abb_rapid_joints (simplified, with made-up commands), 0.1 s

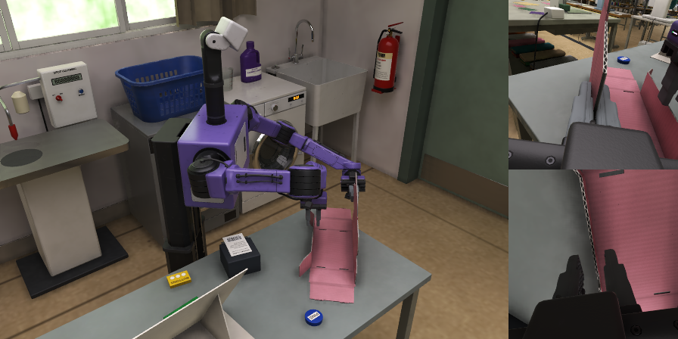R joints 96 10 64 103 -69 -76 22, 386 35 896, 3 0 -100, 100 2 3, 25. L joints 43 45 117 69 1 -81 -89, 538 141 948, 2 -100 -4, -100 -2 -6, 6. Torso joints 814. Base. Camera 401 -1347 1889, -15 86 -49, 99 15 -3
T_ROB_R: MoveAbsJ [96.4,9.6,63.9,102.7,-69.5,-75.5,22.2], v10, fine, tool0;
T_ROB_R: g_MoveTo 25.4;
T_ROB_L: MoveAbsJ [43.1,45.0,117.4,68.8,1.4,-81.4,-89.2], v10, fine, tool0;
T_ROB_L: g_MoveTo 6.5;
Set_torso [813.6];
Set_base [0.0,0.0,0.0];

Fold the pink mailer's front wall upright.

T_ROB_R: MoveAbsJ [97.3,10.6,64.1,103.7,-68.3,-76.0,21.8], v80, fine, tool0;
T_ROB_L: MoveAbsJ [43.1,44.4,117.1,67.8,1.3,-81.9,-89.0], v50, fine, tool0;
T_ROB_L: g_MoveTo 4.3;
Set_base [0.1,0.0,0.0];
